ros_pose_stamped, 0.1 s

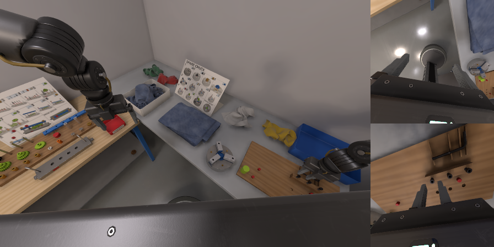R 259 -628 92, -1 0 -100, -70 -72 0, 28. L 431 238 369, 0 0 -100, 22 -97 0, 110. Base. Camera 124 -4 762, 60 -3 -80, -6 -100 0
right_pose: {position: {x: 0.2594, y: -0.6285, z: 0.0918}, orientation: {x: -0.926, y: 0.377, z: 0.003, w: 0.000}}
right_gripper: {position: 0.0277}
left_pose: {position: {x: 0.4308, y: 0.2379, z: 0.3691}, orientation: {x: 0.994, y: 0.112, z: -0.001, w: 0.001}}
left_gripper: {position: 0.1100}
base: {forward: 0.0000, left: 0.0000, turn_left: 0.000}

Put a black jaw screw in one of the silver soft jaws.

right_pose: {position: {x: 0.2595, y: -0.6286, z: 0.0866}, orientation: {x: -0.926, y: 0.377, z: 0.003, w: 0.001}}
left_pose: {position: {x: 0.4310, y: 0.2381, z: 0.3690}, orientation: {x: 0.994, y: 0.112, z: -0.001, w: 0.001}}
